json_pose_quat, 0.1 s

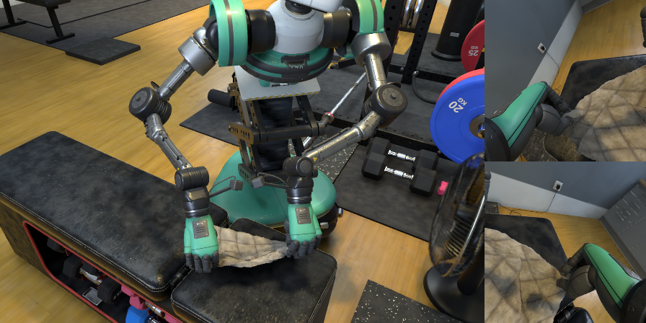R 603 -338 535, -1 7 -100, 100 -4 -1, 0, tips 15 29 124, 21 44 123, 4 44 124, -12 47 122, -28 49 109. L 611 -139 535, -2 -7 -100, -100 4 2, 0, tips 15 -30 124, 21 -45 124, 5 -43 124, -13 -47 122, -28 -49 109. Camera 1168 -402 1268, -78 19 -59, 23 97 1
{"right": {"position": [0.603, -0.338, 0.535], "rotation": [0.027, -0.722, -0.691, -0.022], "gripper": 0.000, "thumb": [0.015, 0.029, 0.124], "index": [0.021, 0.044, 0.123], "middle": [0.004, 0.044, 0.124], "ring": [-0.012, 0.047, 0.122], "little": [-0.028, 0.049, 0.109]}, "left": {"position": [0.611, -0.139, 0.535], "rotation": [0.032, 0.692, -0.721, 0.016], "gripper": 0.000, "thumb": [0.015, -0.030, 0.124], "index": [0.021, -0.045, 0.124], "middle": [0.005, -0.043, 0.124], "ring": [-0.013, -0.047, 0.122], "little": [-0.028, -0.049, 0.109]}}

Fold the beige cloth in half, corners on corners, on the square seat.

{"right": {"position": [0.603, -0.336, 0.579], "rotation": [0.025, -0.720, -0.693, -0.018], "thumb": [0.021, 0.073, 0.101], "index": [0.018, 0.024, 0.112], "middle": [0.005, 0.036, 0.119]}, "left": {"position": [0.610, -0.137, 0.580], "rotation": [0.035, 0.695, -0.718, 0.013], "thumb": [0.021, -0.073, 0.102], "index": [0.018, -0.024, 0.111], "middle": [0.005, -0.036, 0.119]}}
